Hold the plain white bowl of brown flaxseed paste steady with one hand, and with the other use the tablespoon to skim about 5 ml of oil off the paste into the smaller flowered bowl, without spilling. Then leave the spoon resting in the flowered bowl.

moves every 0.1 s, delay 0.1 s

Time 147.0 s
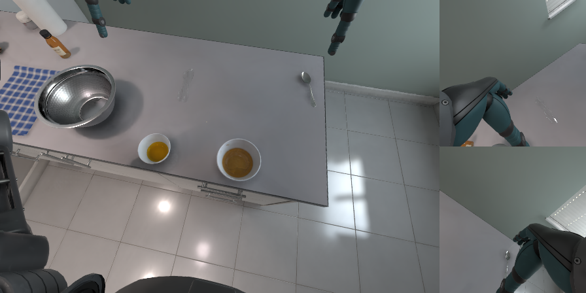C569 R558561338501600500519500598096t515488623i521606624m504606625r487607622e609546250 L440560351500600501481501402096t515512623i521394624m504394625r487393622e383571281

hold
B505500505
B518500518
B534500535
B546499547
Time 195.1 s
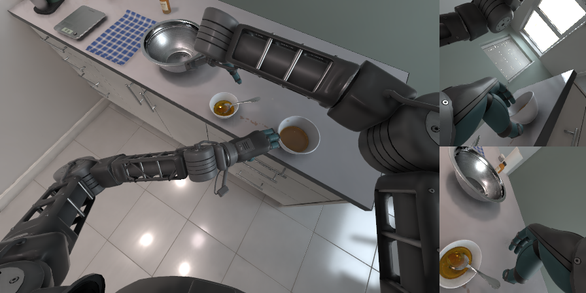C569 R513606352541591498498502600043t515518625i524576626m506576625r490540566e569557274 L535625296552581528424559471046t515484625i521423625m504422625r488422621e403623272

hold
L501500500
hold
hold
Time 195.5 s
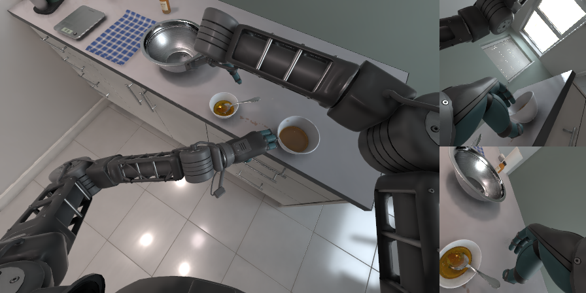C569 R515603353541591498500502600043t515518625i524576626m506576625r490540566e569554274 L534621295552581528424559472046t515484625i521423625m504422625r488422621e402619273

hold
hold
hold
hold
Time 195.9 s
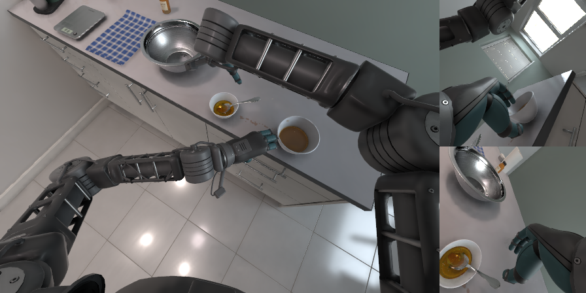C569 R515603353541591498500502600043t515518625i524576626m506576625r490540566e569554274 L534621295552581528424559472046t515484625i521423625m504422625r488422621e402619273

hold
hold
hold
hold
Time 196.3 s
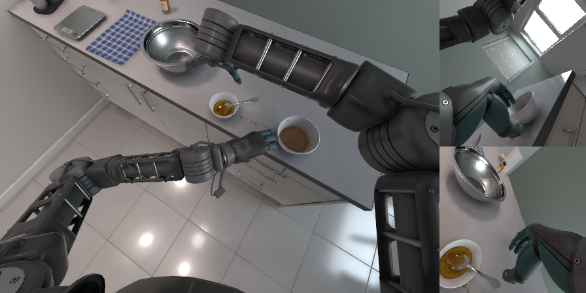C569 R515603353541591498500502600043t515518625i524576626m506576625r490540566e569554274 L534621295552581528424559472046t515484625i521423625m504422625r488422621e402619273

hold
hold
hold
hold
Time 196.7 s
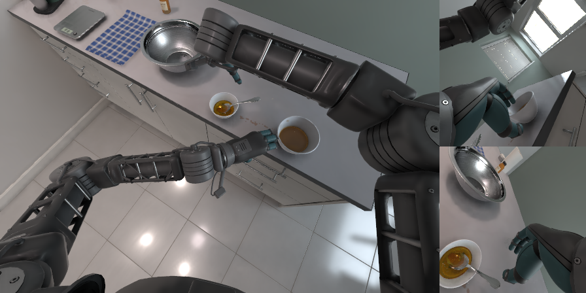C569 R515603353541591498500502600043t515518625i524576626m506576625r490540566e569554274 L534621295552581528424559472046t515484625i521423625m504422625r488422621e402619273

done
